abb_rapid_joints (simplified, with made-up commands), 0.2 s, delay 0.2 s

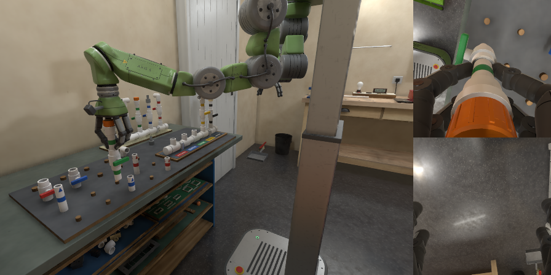R joints 62 -24 92 50 108 162 55, 261 -541 249, 0 -1 -100, 99 -16 0, 126, tips 18 -74 147, 18 74 147, -18 74 147, -18 -74 147. L joints 41 -3 71 42 56 -143 -150, 425 502 195, 0 0 -100, 97 26 0, 16, tips 19 16 146, 18 -16 146, -18 -6 143, -18 8 143. Torso joints 787. Base. Camera -163 874 417, 52 -79 -31, -84 -54 -2
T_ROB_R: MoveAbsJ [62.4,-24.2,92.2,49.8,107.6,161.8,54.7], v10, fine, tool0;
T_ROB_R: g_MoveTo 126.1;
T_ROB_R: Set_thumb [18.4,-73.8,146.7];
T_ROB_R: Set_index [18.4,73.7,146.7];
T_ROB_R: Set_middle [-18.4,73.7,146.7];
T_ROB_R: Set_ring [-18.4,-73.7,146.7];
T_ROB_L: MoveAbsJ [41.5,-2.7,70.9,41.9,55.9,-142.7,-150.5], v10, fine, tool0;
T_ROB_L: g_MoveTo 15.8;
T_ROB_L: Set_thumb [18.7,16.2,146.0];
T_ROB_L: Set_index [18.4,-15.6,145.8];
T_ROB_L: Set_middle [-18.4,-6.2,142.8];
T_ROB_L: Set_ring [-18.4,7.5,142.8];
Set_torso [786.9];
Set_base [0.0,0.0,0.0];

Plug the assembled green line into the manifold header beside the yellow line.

T_ROB_R: MoveAbsJ [62.4,-24.2,92.2,49.8,107.7,161.8,54.7], v10, fine, tool0;
T_ROB_R: Set_middle [-18.4,73.6,146.7];
T_ROB_L: MoveAbsJ [29.3,-19.4,86.1,44.3,59.2,-146.1,-135.4], v400, fine, tool0;
T_ROB_L: g_MoveTo 0.7;
T_ROB_L: Set_thumb [18.6,7.6,142.9];
T_ROB_L: Set_index [18.4,-3.1,141.3];
T_ROB_L: Set_middle [-18.4,-3.9,141.7];
T_ROB_L: Set_ring [-18.4,4.9,142.2];
